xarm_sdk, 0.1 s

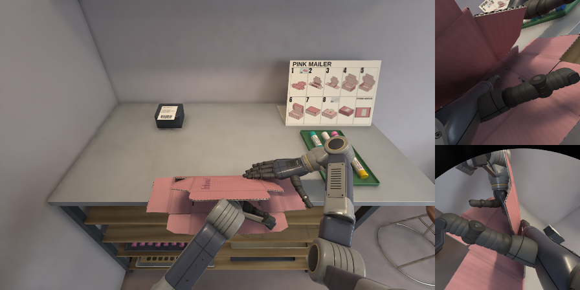R 513 -191 865, 1 26 -96, 1 96 26, 96, tips 122 1 31, 14 149 87, 0 156 99, -18 145 98, -39 125 84. L 460 -65 824, 13 -3 -99, -96 23 -13, 96, tips 122 -2 32, 26 -143 97, 4 -154 101, -18 -146 97, -39 -124 85. Base. Head 0 42. Camera 115 -1 1427, 74 0 -67, 0 -100 0
right.set_servo_cartesian([513.0, -191.1, 864.9, 164.6, 0.1, 179.1])
right.set_gripper_position(850)
right.move_thumb(121.9, 0.7, 31.2)
right.move_index(13.8, 149.3, 86.9)
right.move_middle(0.4, 155.9, 98.8)
right.move_ring(-17.5, 144.8, 97.6)
right.move_little(-38.6, 124.6, 83.6)
left.set_servo_cartesian([459.9, -65.1, 824.1, -172.3, -0.1, -103.6])
left.set_gripper_position(850)
left.move_thumb(122.3, -2.0, 32.3)
left.move_index(26.0, -143.3, 96.7)
left.move_middle(3.9, -154.2, 100.9)
left.move_ring(-18.2, -145.8, 96.7)
left.move_little(-38.7, -123.6, 84.6)
base.move(0.0, 0.0, 0.0)
head.move(0.1, 42.1)

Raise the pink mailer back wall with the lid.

right.set_servo_cartesian([511.2, -189.7, 859.6, 165.9, 0.1, 180.3])
right.move_thumb(121.8, 1.1, 31.4)
right.move_index(26.8, 140.3, 99.9)
right.move_middle(9.4, 150.9, 104.8)
right.move_ring(-17.2, 145.0, 97.1)
right.move_little(-38.6, 125.3, 82.9)
left.set_servo_cartesian([456.8, -63.5, 813.8, -176.0, 0.0, -103.9])
left.move_thumb(122.1, -0.4, 31.4)
left.move_index(28.0, -144.3, 95.7)
left.move_middle(4.6, -139.7, 114.7)
left.move_ring(-18.2, -150.8, 89.7)
base.move(0.0, 0.1, 0.0)
head.move(0.2, 42.2)
